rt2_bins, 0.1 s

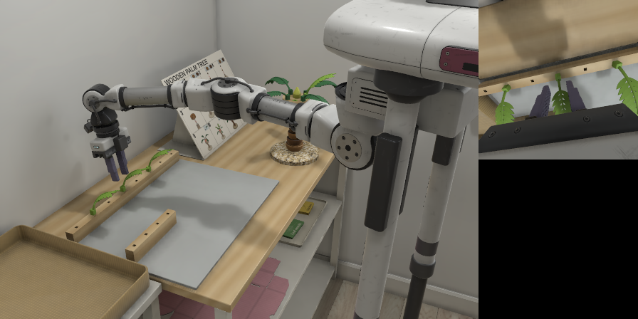R 886 161 101, -16 -4 -99, 26 -96 0, 32. Base. Camera -159 865 774, 57 -68 -46, -76 -64 -1

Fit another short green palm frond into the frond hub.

0 128 128 126 128 128 128 181 128 128 128
